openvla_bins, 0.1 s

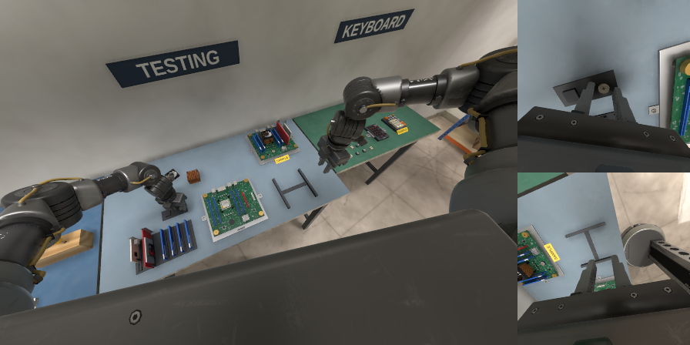R 252 -23 666, 0 55 84, 33 79 -52, 28. L -378 167 829, 0 55 84, 99 9 -6, 33. Base. Camera 814, 0 -55 -84

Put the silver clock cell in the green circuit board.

128 128 128 128 128 128 66 128 129 129 128 128 128 78 128 128 128
